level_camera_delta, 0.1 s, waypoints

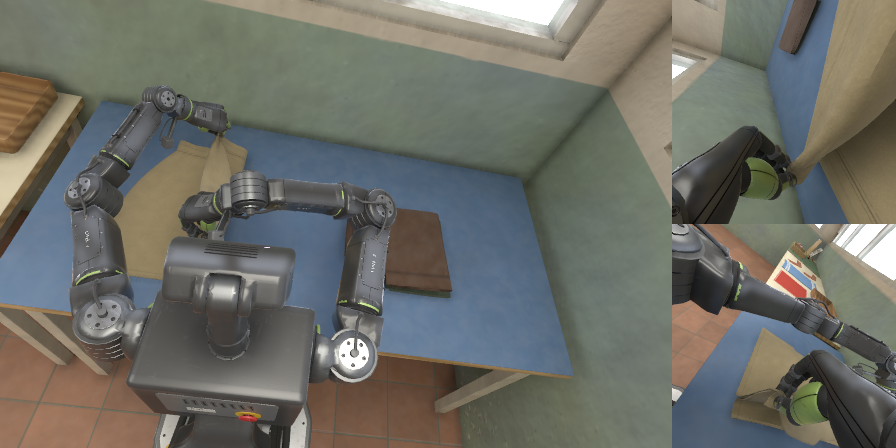R -157 786 485, 0 100 0, -96 0 28, 0, tips 14 41 124, 19 57 125, 6 55 126, -13 50 121, -28 52 109. L -193 874 908, 8 85 52, -100 8 2, 0, tips 17 -38 125, 22 -54 127, 3 -50 127, -12 -47 122, -28 -49 109. Base. Camera 983, 15 81 57, 98 -18 0

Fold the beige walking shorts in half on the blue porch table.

R511500499501499500499t506538477i500479490m499486493r500500500l500500500 L511500499t504456475i497528486m502514492r500499500l500500500 B500510500
